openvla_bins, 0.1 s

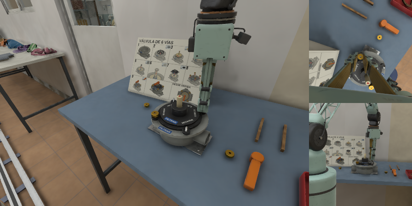R 165 0 503, 6 84 54, -34 53 -78, 22. Base. Camera 406, -6 -84 -54

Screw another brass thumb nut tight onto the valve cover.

128 128 128 130 153 144 18 128 128 128
